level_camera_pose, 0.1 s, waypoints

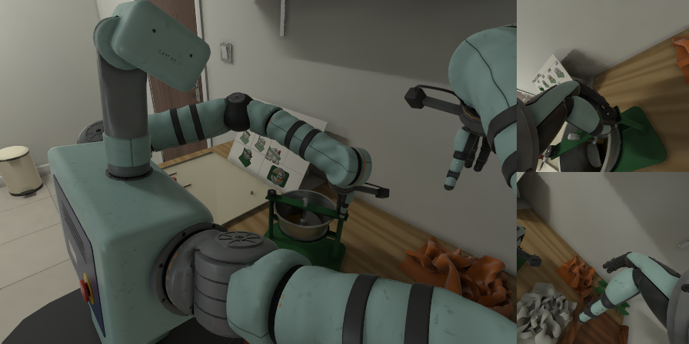R 323 233 406, 0 100 0, 75 0 66, 81, tips 13 -10 103, 18 89 104, 3 89 105. L 214 453 603, 0 100 0, -25 0 -97, 23, tips 13 -19 104, 17 -56 105, 4 -52 106. Base. Camera 629, 0 50 87, 100 0 0
R581558351500600500575500566081t500500500i500500500m500500500 L553613401500600500475500403023t500500500i500500500m500500500 B500500500

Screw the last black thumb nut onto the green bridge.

R581558351500600500576500566081 L553613401500600500470500404021t500497500i500502500m500502499
